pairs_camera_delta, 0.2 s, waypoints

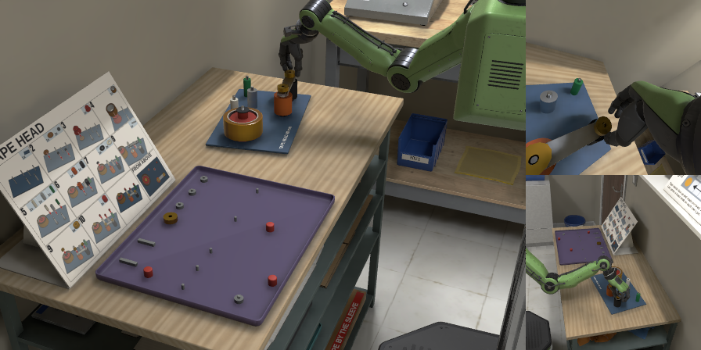R 82 -304 2000, 2 84 54, -43 -48 77, 36, tips 11 20 124, 24 71 125, 6 71 126, -10 40 66. Base. Camera 918, -2 -84 -54

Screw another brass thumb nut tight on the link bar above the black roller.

position x=-15 y=+6 z=-10 rotation rx=+0.6 ry=-4.2 rz=-3.7 grip=-4 thumb thumb_x=+4 thumb_y=+4 thumb_z=+0 index index_x=+0 index_y=+0 index_z=+0 ring ring_x=+0 ring_y=-1 ring_z=-1 | base forward=+0 left=+0 turn_left=+0.0
